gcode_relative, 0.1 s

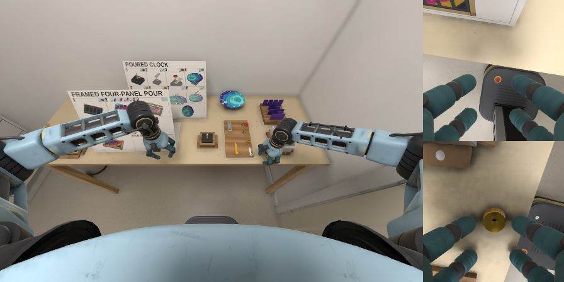R 430 -267 18, 0 0 -100, -97 -25 0, 32, tips 19 -24 131, 19 24 131, -19 24 131, -19 -24 131. L 401 200 121, 0 -1 -100, 16 -99 1, 32, tips 18 24 131, 19 -24 131, -19 -24 131, -19 24 131. Base. Head 0 57. Camera 124 0 646, 54 0 -84, 0 -100 0

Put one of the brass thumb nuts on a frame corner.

G4 P0
